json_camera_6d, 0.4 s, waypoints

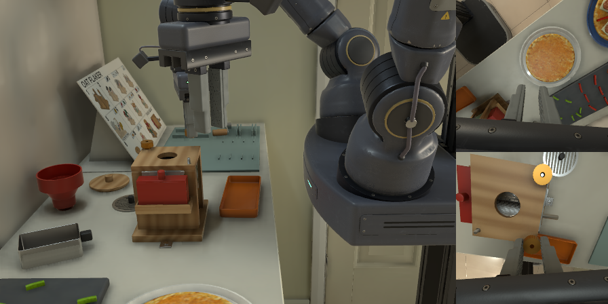R -74 -47 939, 4 94 35, -20 -34 92, 24. L -22 -40 583, 4 94 34, -67 28 -69, 19. Base. Camera 1304, -4 -94 -34
{"right": {"position": [-0.074, -0.047, 0.939], "rotation": [-0.979, 0.104, -0.174, -0.199, -0.335, 0.921], "gripper": 0.024}, "left": {"position": [-0.022, -0.040, 0.583], "rotation": [0.743, 0.200, -0.639, -0.669, 0.277, -0.690], "gripper": 0.019}, "base": [0.000, 0.000, 0.000]}

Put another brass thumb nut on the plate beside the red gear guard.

{"right": {"position": [-0.075, -0.025, 0.857], "rotation": [-0.924, 0.158, -0.347, -0.380, -0.310, 0.872], "gripper": 0.020}, "left": {"position": [-0.022, -0.040, 0.584], "rotation": [0.743, 0.200, -0.639, -0.669, 0.277, -0.690], "gripper": 0.019}, "base": [0.000, 0.000, 0.000]}
